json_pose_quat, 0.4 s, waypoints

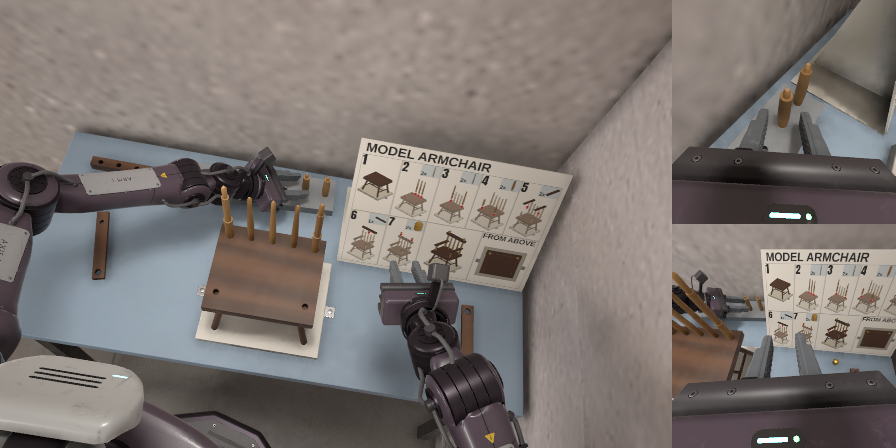R 504 -217 315, 73 35 -59, 43 -90 0, 26. L 703 55 66, 61 -56 -56, -67 -74 0, 37. Base. Camera 100 -167 1191, 44 9 -89, 39 -91 10
{"right": {"position": [0.504, -0.217, 0.315], "rotation": [0.100, -0.870, -0.198, -0.441], "gripper": 0.026}, "left": {"position": [0.703, 0.055, 0.066], "rotation": [0.170, 0.823, -0.317, 0.439], "gripper": 0.037}, "base": [0.000, 0.000, 0.000]}

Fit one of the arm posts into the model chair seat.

{"left": {"position": [0.720, 0.037, 0.057], "rotation": [0.171, 0.822, -0.317, 0.442]}}
